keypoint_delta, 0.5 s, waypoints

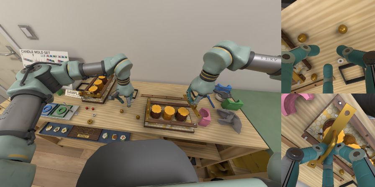R 268 373 310, 1 100 0, -99 1 -14, 0, tips 0 -10 146, 6 3 146, -6 3 146. L -82 429 355, -1 100 0, -100 -1 9, 34, tips 0 25 147, 22 -12 147, -22 -13 147. Base. Head -4 45. Camera 548, 0 71 70, 100 0 0

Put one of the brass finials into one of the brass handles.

R506531460500500493500500503t500506497i493496496m507497496 L454549507497500498506499498t500500500i500500500m500500500 B500500500
